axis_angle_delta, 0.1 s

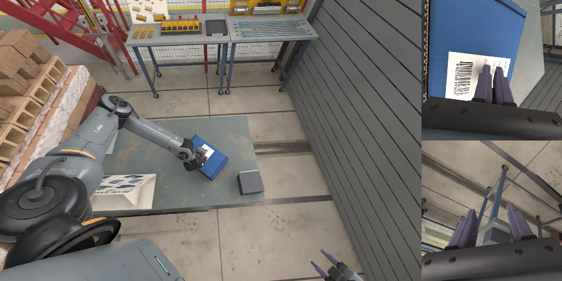R 390 -377 149, 29 34 -90, -96 10 -27, 50. L 439 311 95, 54 29 -79, 82 4 58, 8. Base. Head 41 62. Camera 208 43 892, 35 31 -88, 66 -75 0

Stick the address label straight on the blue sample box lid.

right position: 0.0 -0.1 0.0
left position: 0.2 0.0 0.6; rotation: 0.44 0.89 -0.13 0.2; gripper: 0.9
base: 0.0 0.0 0.0
